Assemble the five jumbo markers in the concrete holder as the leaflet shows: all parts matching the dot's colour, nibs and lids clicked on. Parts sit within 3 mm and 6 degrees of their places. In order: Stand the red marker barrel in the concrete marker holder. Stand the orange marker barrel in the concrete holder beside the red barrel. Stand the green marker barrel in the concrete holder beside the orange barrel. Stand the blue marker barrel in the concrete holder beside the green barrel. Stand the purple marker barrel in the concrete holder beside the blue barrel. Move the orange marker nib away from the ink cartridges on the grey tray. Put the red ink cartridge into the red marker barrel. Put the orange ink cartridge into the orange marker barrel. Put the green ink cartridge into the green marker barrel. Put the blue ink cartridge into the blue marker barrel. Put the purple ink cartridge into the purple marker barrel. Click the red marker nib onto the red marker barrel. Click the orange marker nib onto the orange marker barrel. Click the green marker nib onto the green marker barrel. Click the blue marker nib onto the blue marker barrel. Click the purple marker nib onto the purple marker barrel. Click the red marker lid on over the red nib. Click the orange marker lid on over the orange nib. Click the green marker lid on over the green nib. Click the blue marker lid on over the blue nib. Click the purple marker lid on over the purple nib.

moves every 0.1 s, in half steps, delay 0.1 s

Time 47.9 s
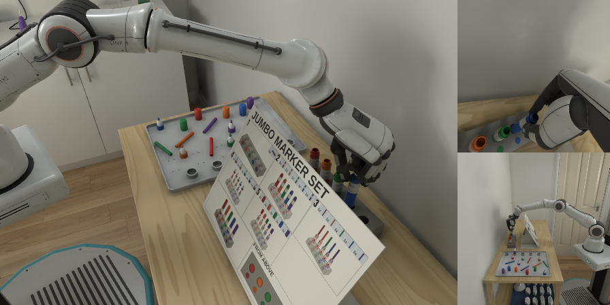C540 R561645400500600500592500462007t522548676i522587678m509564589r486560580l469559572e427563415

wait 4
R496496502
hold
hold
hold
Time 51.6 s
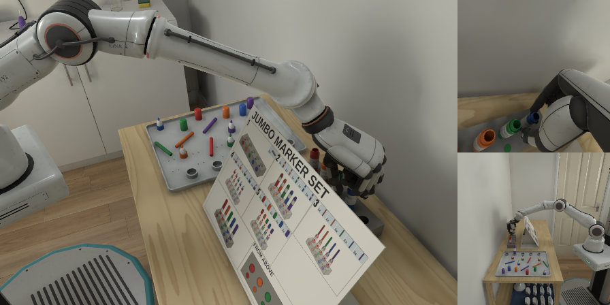C540 R560655401504600498592496461019t521538677i521596678m509563593r486558585l469557577e426562415

Rr500501505l501500502
Rm500500507r500500503l501500502
Rr500500503l501500502
Rm500501502l500500502
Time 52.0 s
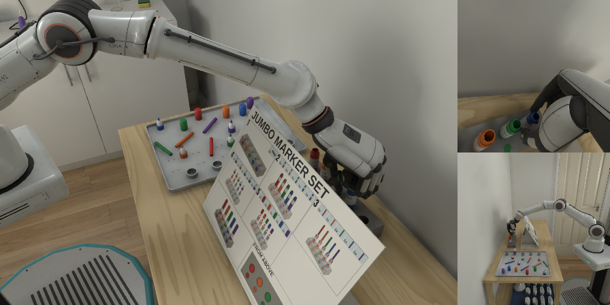C540 R560655401504600498592496461020t521538677i522596678m509561603r486557592l470556581e426562415

R498494500l500500502
R498478500l500500502
R496460504m500500501
R487444517498498498500l501499501
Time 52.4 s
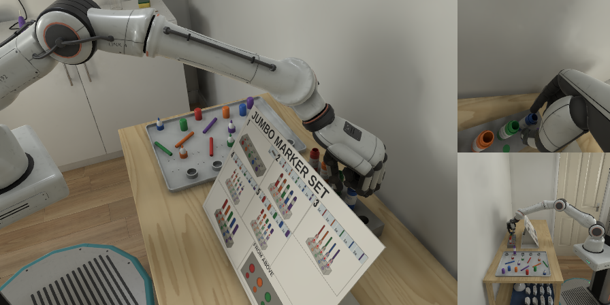C540 R560652401504600498592496461020t521538677i522596678m509562605r486557594l469556584e426561415

R475440534
R460450555500496498500
R448464574500492500500
R442478584500492502500
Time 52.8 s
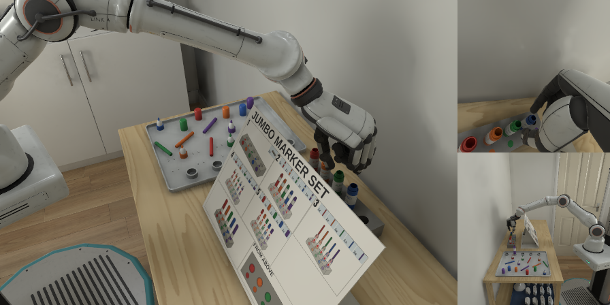C540 R554641410506600498593494464020t521538677i522596678m509562605r486557594l470555584e420552418

R441488588502492504500
R440498588502490506500
R440500588502490504500
R440506588502490504500
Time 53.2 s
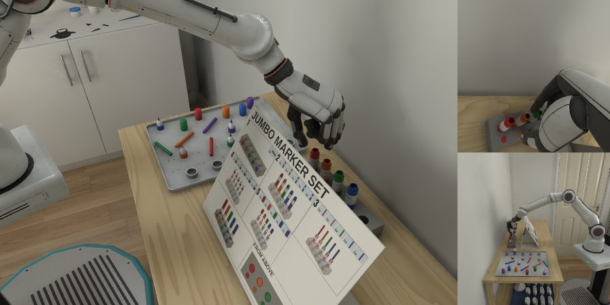C540 R542639428505600498595495470020t521538677i522596678m509562605r486557594l470555584e411541425

R440508588502490504500
R442512586502488504500
R442514584502488504500
R444518582502488506500
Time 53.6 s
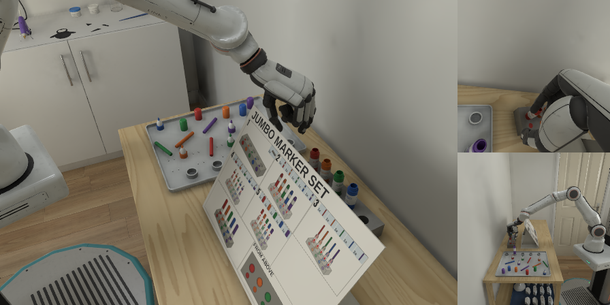C540 R529642447504600499597496478020t521538677i522596678m509562605r486557594l470555584e403535430

R446518578502488506500
R457516561502490504500
R469512544502492504500
R482508523
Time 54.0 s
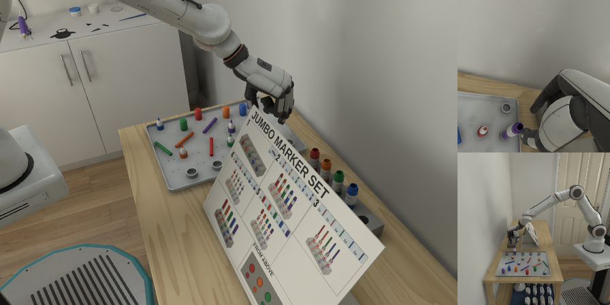C540 R519645462501600499599499485020t521538677i522596678m509562605r486557594l470555584e398533435

hold
R498500500
hold
hold
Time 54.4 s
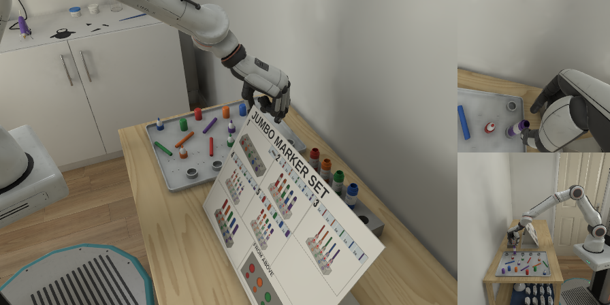C540 R518646464500600500599500487020t521538677i522596678m509562605r486557594l470555584e398533436

hold
R500498498
hold
hold
hold
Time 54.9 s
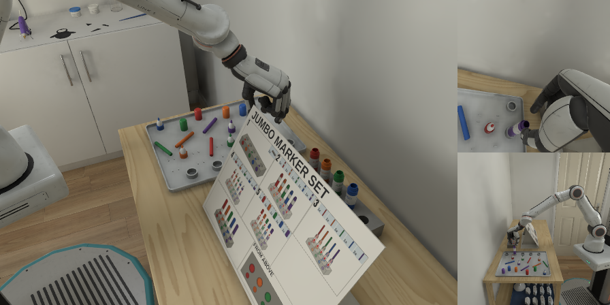C540 R518646464500600500599500487020t521538677i522596678m509562605r486557594l470555584e398533436

R494520498
R492540497
R494546498
R496536500
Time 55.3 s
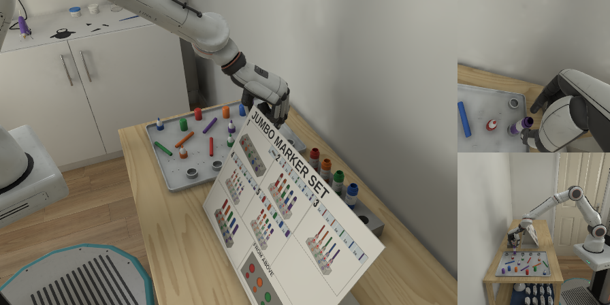C540 R518652464499600500599501487020t521538677i522596678m509562605r486557594l470555584e400534436

R496520500
hold
hold
Rt500503500i500497500
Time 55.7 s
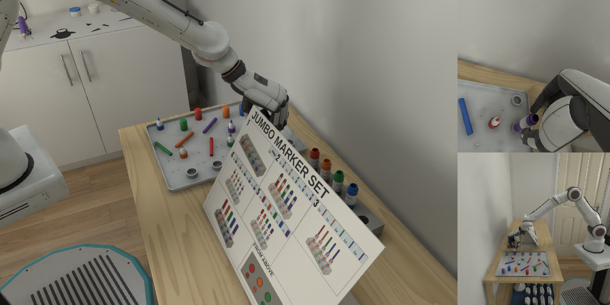C540 R517656464500600500599500487020t521538677i522596678m509561605r486557594l470555584e402535437

Rt500505500i500495500
Ri500495500
Rt500504500i500494500
Rt500504500i500494500
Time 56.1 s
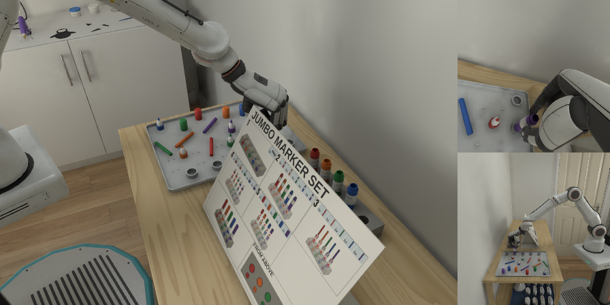C540 R517656464500600500599500487013t521542677i522591678m509562605r486557594l470555584e402535437

Rt500504500i500494500
Rt500504500i500497500
Rt500503499i500495498m500500499
Rt501508498i502491497m500500496r500500496l500501497
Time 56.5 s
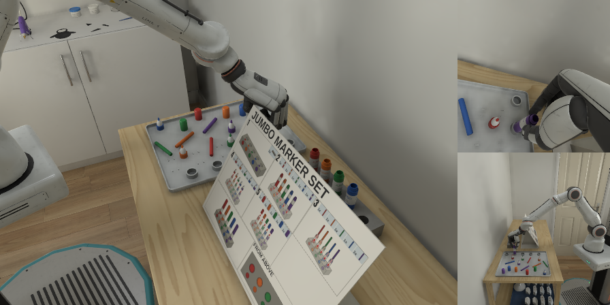C540 R517656464500600500599500487009t521545677i522587679m509562605r486557594l470555584e402535437

Rt501512496i502487496m500499495l501500496
Rm500500495r500500496l501501496
Rt501513496m500500495r500500496l501501496
Rm500500496r500500496
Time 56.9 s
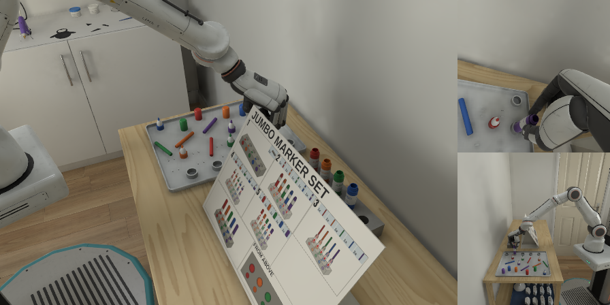C540 R517656464500600500599500487007t521545676i522586678m509562600r486557589l470556580e402535437

Rm500500496r500501496l500501497
Ri502488496m500500496r500501496l500501497
R498494498t502513497i502486496m500500496r499501496l500501497
R498478498t502514496m500500496r499501496l500501497
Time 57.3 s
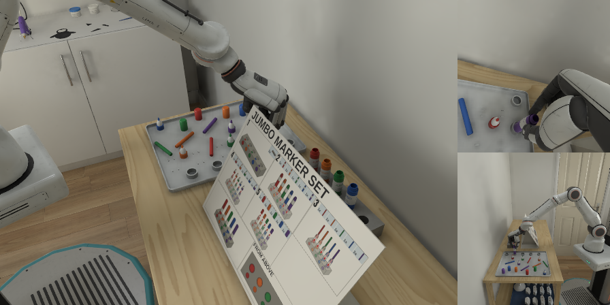C540 R517656464500600500599500487007t521545676i522586678m509562595r486558584l470558576e402535437

R500462498t502515496i502485496m500500496l500501497
R507452490m500501497r500502498
R514452477500502500500
R527446456500504500500m500502498r500502499
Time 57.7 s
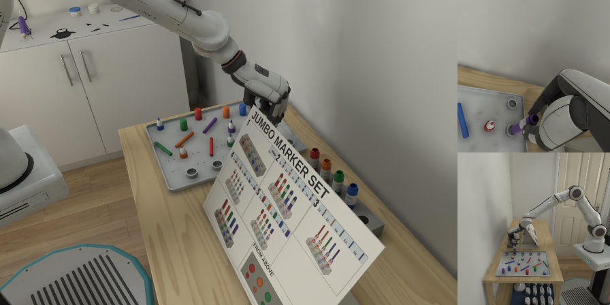C540 R519648462500600500599500487008t521545676i522585678m509563590r486559581l469559573e399533436

R537444438500506500500
R543444429500506500500
R548444423500506500500
R548448423500506500500
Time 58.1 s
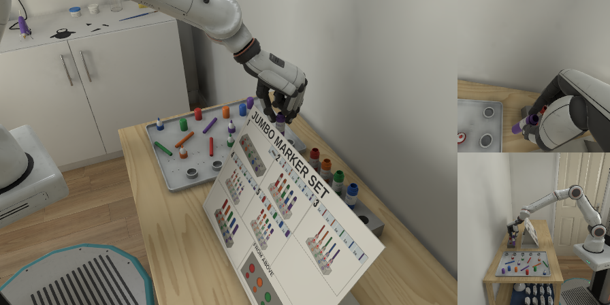C540 R527636449500600500598500483008t521545676i522585678m509564589r486560580l469559572e400533431

R550448421498508500500
R550452421498508500500
R550456421500508498500
R552460420500510498500
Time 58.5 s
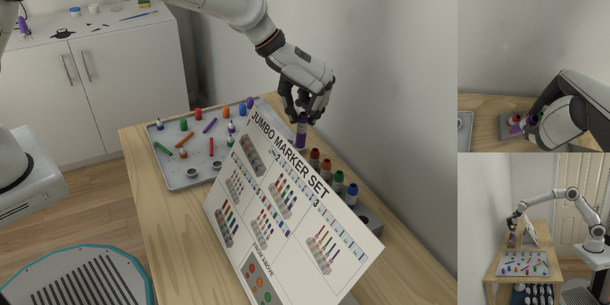C540 R538626432499600500597501477008t521545676i522585678m509564589r486560580l469559572e405536426

R552464418498510498500
R554472416498508498500
R552480416498508498500
R552492416498508500500
